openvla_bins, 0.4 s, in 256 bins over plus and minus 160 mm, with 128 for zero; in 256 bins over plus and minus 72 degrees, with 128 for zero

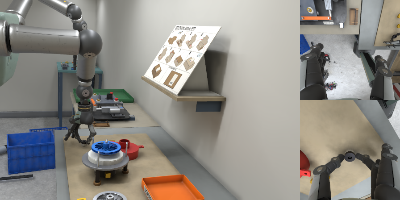R -310 188 1381, -6 97 23, -92 -14 35, 28, tips 0 -24 145, 23 85 143, 0 21 147, -23 78 145. L -395 -170 1635, -8 97 23, 24 24 -94, 126, tips 0 76 145, 23 -74 147, 0 -74 147, -23 -74 147. Base. Camera 572, 8 -97 -23

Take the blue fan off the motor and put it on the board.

140 98 102 127 137 130 99 128 119 128 128 138 121 128 137 128 128 143 120 128 128 128 128 128 128 255 128 128 128 128 128 128 128 128 128 128 128 128 128 128 128
